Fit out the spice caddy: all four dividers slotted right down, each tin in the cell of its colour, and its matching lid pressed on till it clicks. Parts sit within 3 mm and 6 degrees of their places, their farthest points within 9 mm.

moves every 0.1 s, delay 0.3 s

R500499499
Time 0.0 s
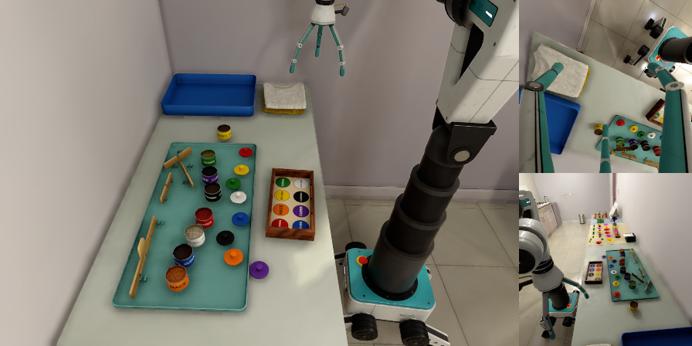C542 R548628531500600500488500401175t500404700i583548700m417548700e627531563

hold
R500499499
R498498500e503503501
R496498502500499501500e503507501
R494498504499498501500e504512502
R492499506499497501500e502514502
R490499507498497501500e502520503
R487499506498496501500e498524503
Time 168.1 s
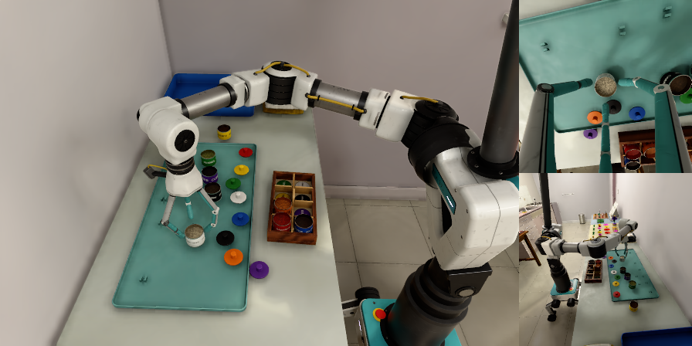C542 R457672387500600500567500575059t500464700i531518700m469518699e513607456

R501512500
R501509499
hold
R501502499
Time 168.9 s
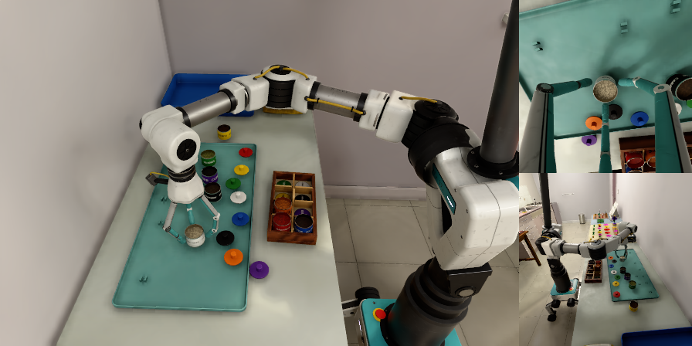C542 R457677387500600500567500575060t500463700i531518700m469518699e513609457

Rt500505500i496497500m504498500
Rt500505500
Rt500505500i496497500m504498500
Rt500505500i495498500m504498500
Rt500505500i495498500m504498500
Rt500501500i499500500m500500501
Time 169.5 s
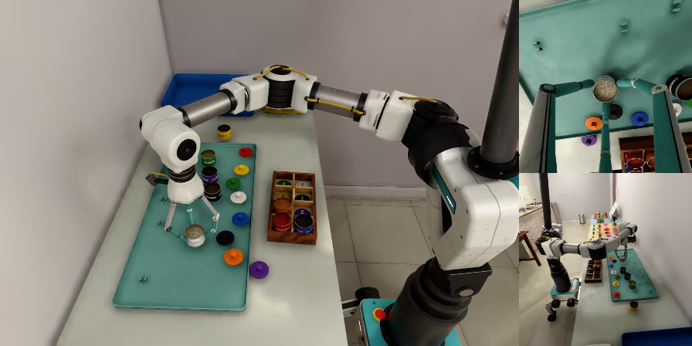C542 R457677387500600500567500575052t500468700i528516700m472516699e513609457

Rt500507498i491494498m509495498
Rt500514496i482489494m519489494
Rt500520494i475485491m526485491
R502498499
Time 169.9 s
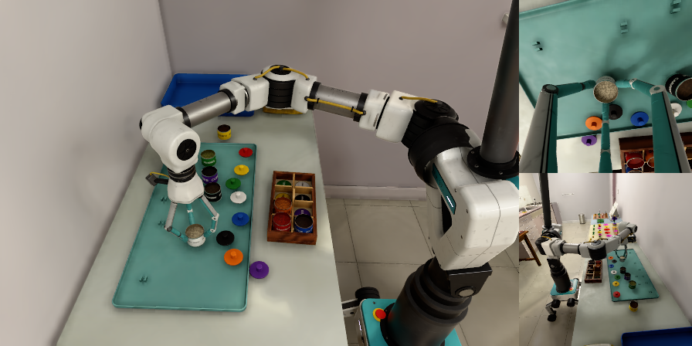C542 R457677387500600500567500575046t500471700i525515700m473515700e513609457

R502493499
R502486500i476485491
R505473502
R510461505
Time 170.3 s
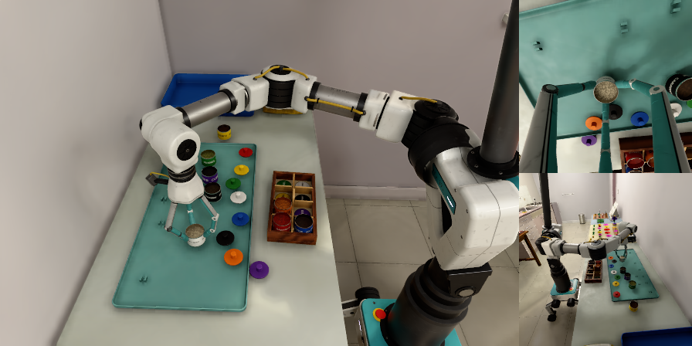C542 R457677387500600500567500575042t500474699i524514699m475515699e513609457

R520453512
R531451519
R543459527
R551470532
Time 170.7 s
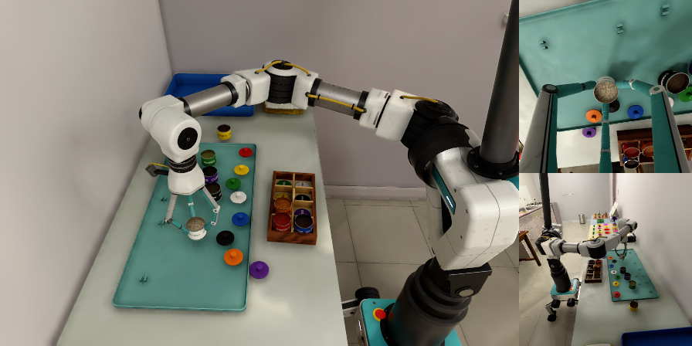C542 R459669388500600500567500575042t500474699i523514699m475515699e514607458

R556481535
R558489537
R559495538e537503546
R559497538501500498500e540502545
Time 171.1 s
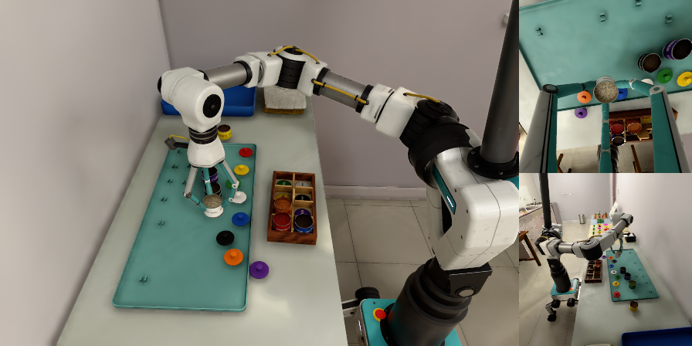C542 R472657397499600500566501575042t500474699i523514699m475515699e520601468

R559498538t500517495i477484491m526487491
R560499537
R559499537
R560499537
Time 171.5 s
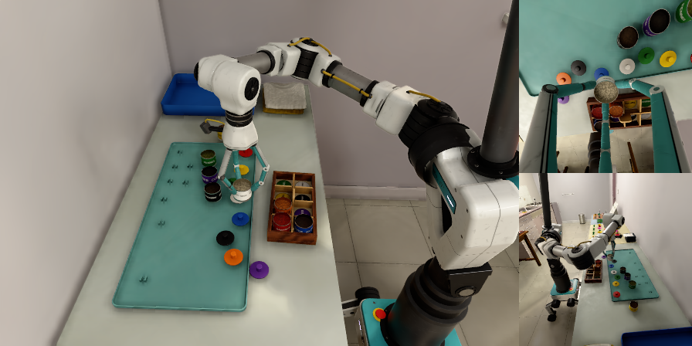C542 R488655408499600500567500575042t500474699i523514699m475515699e531601483

R559499537i475486491m524486491
R559499537
R558501537501500499500
R555503535
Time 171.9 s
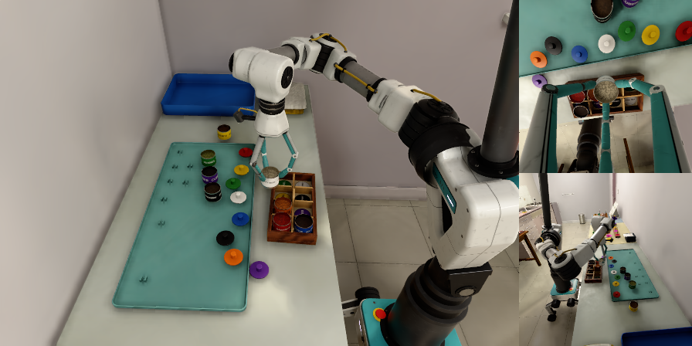C542 R509655422500600501567499575042t500473699i524513699m476515699e546603497

R544507527
R532510519
R518509510
R509507504
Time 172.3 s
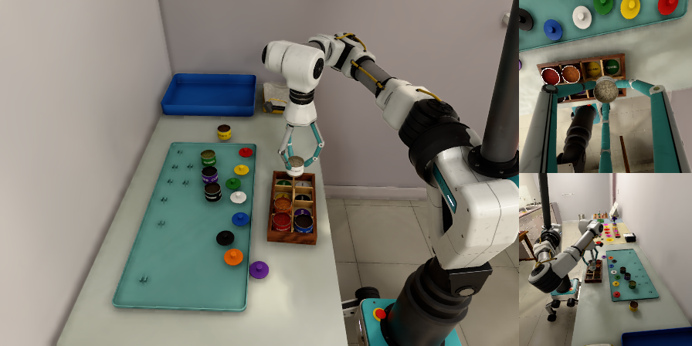C542 R527656435500600501566499575042t500473699i524514699m476515699e565607507

hold
hold
hold
hold
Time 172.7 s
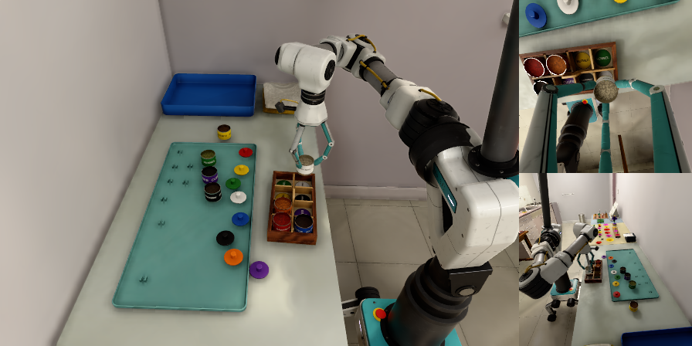C542 R533659438501600501566499575042t500473699i524514699m476515699e575609511

R501503498
R501510498
R501521499
R501531499
R501534499
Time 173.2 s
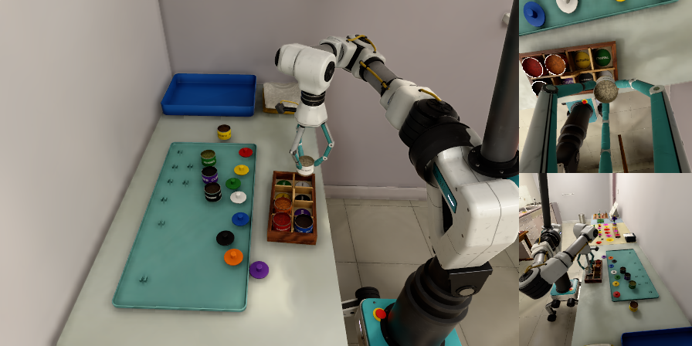C542 R533660438501600501567498575042t500473699i524514699m476515699e575609511

R501532499
R501524499500499500500
R501517499
hold
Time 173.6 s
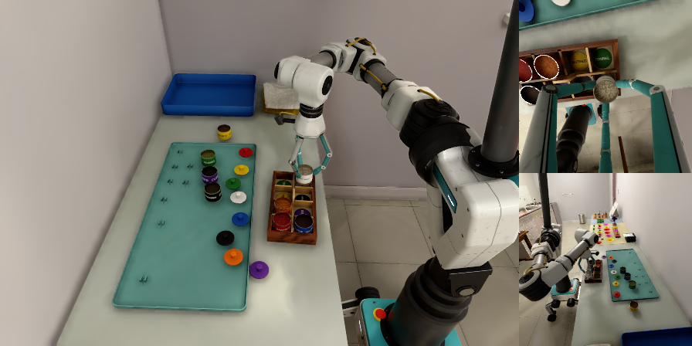C542 R533668438501600501567498575042t500473699i524514699m476515699e577612512

R501504499500500500500
hold
hold
Rt500513497i481489494m518489494
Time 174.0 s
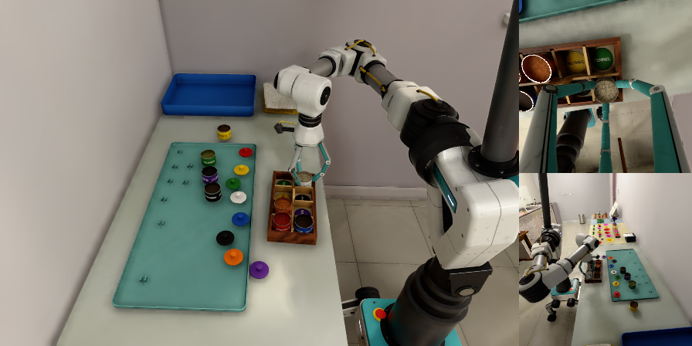C542 R533675438502600501566498575042t500473699i524514699m476515699e578613512

Rt500504499i494496498m506496498
Rt500499500i501500500m500501500
Rt500499500i501500500m499501500
Rt500498500i502501500m499501500
Rt500498500i502501500m499501500
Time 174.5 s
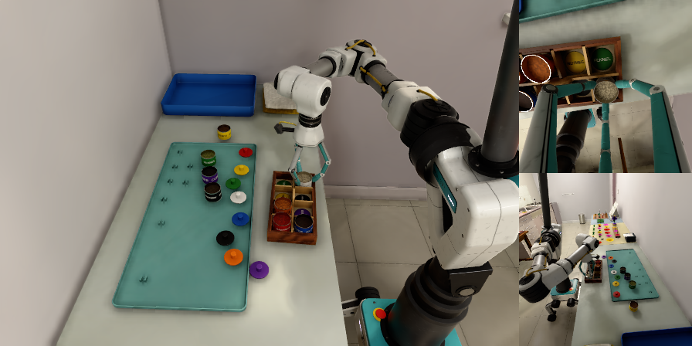C542 R533676438501600501566498575043t500473699i524514699m475515699e578613512

Rt500494500i505503500m496502500
Rm496502500
hold
Rt500498500
R501497498
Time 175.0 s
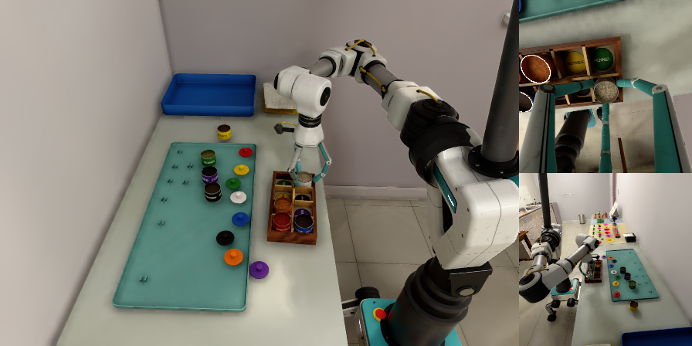C542 R533676439501600501566498575053t500467699i529517699m471517699e578613512

R501491498t500499500e503495501
R499485500t500499501
R493480507
R484478516
R471482530
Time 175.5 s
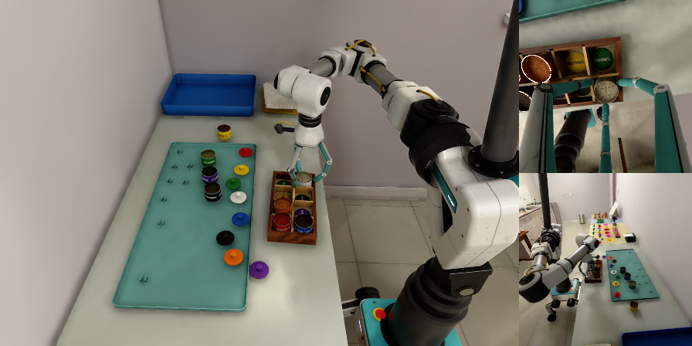C542 R533675438501600501566498575058t500465699i531518699m469518699e578613512

R460488541
R453494549
R449497553
R448498554500500501500
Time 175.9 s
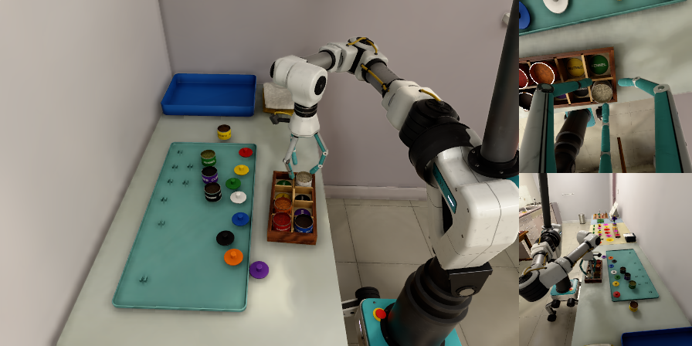C542 R528669443501600501566498575059t500464700i531518699m469518699e579611512

R448499554
R448499555
R448499555
R447498555501500502500e479495494
